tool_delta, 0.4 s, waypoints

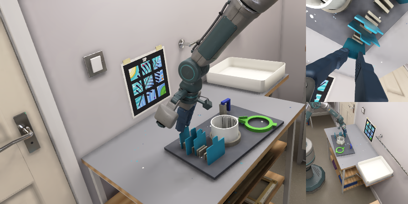R 16 517 820, -26 95 19, -58 0 -81, 23. Camera 619, -7 44 90, 99 17 0

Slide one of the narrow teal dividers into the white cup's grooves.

R498500493500500500477
